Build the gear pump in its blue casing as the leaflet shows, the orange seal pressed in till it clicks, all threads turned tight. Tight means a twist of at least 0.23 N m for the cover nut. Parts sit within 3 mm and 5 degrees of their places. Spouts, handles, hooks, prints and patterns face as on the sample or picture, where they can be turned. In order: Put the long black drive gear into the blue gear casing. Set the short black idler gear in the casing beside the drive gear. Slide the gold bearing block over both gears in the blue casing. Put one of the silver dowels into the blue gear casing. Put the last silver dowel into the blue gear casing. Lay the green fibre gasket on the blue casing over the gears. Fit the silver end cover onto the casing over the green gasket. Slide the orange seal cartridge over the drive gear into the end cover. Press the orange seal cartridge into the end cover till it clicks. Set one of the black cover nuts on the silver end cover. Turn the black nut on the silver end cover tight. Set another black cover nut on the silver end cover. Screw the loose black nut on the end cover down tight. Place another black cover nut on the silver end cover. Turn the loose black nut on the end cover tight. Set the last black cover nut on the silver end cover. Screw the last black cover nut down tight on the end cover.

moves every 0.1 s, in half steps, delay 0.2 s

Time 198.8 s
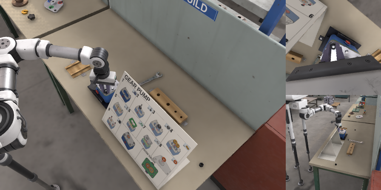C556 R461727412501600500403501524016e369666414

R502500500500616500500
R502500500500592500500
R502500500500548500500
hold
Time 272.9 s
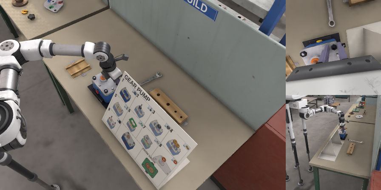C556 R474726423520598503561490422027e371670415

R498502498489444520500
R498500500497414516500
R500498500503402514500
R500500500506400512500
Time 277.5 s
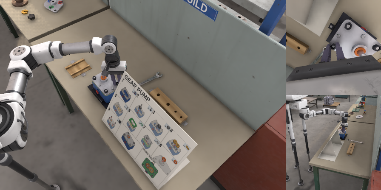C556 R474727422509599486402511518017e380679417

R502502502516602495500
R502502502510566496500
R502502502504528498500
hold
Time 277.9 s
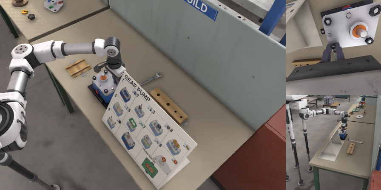C556 R474727422504600493435508575017e382677417

hold
R502502502500498498510
hold
hold
hold
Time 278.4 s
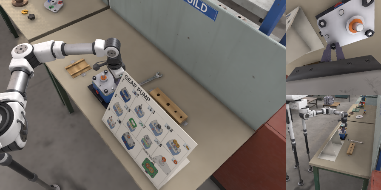C556 R474727423504600495452506587016e383676417

hold
hold
R498500498498492500500
R500500500494456500500
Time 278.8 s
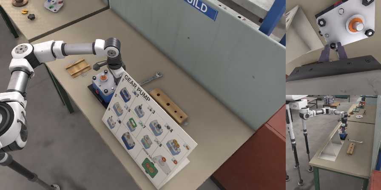C556 R474727423504600495452506587026e383677417

R500500500488414502500
R500500500482392501500
R500500500480388503500
R500498500480386505500
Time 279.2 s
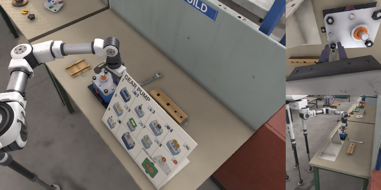C556 R474727423506599492422510561026e382677417

R500498500478386509500
R500500500476388509500
R500500500476388511500e488512498
R502500498475388515500
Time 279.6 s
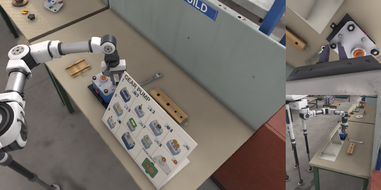C556 R474727423512598485402510485026e379678417

R500500500475390517500
R500500500481390521500
R498500500489390528500
R500500500493388530500
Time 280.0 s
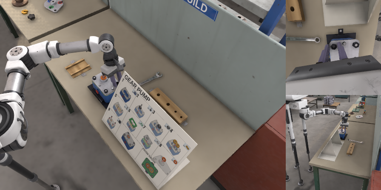C556 R474727423517596480441493420026e377679416

R500502500495388528500
R500500500497388524500
R500500500497388522500
R500500500499386520500
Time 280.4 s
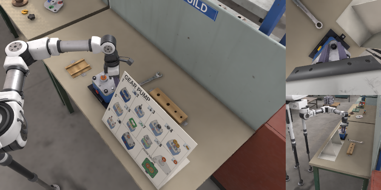C556 R474727423511598486517484403026e378672416

R500500500499386520500e516474501
R500500500501386518500
R500502500503386516500
R500502500505386514500
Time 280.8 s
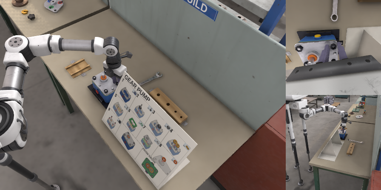C556 R474726423506600493583491445026e381665416

R500500500508386510500
R500498500506384506500
R498500500502384504500
R500500500498386502500
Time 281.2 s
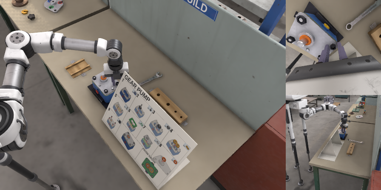C556 R474727423500600500598500521026e384659416

R500500500498394500500
R500500500500430500500
hold
hold
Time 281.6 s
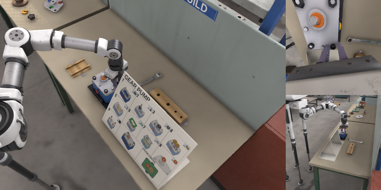C556 R474727423500600500556500583026e385655415

R500500500500500500500
hold
hold
R500500500500500500486
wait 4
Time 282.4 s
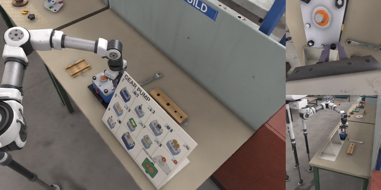C556 R474727423500600500551500586026e385654415

hold
R500500500500508500500
R500500500500544500496e498514502
R500500500500586500500
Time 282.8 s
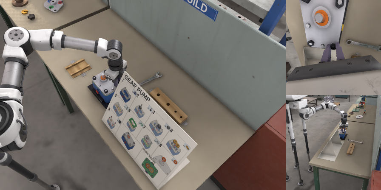C556 R474727423500600500551500586016e385654415

R500500500500610498500
R500500502500614498500
R500500502498614494500
R502500500496614490500
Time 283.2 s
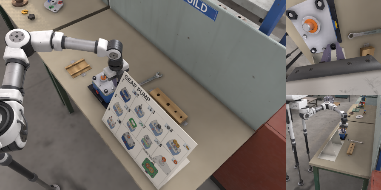C556 R474727423500600500580500560016e385657416

R502500500494614488500
R502500500495614486500
R502498502495614482500
R502498502497614478505
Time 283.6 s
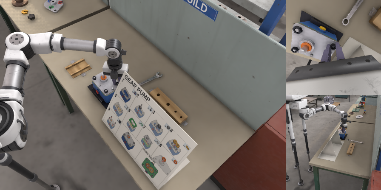C556 R474727423502600496596497474017e383662416

R502500502499614476500
R502500500501614476500
R502498502501612474500e484542499
R502498502503612472500
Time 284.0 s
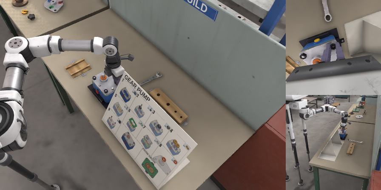C556 R474727423508599489547487413017e380668416

R502498502505612470500
R502498502507610470500
R502498502513610475500
R500500502519610479500
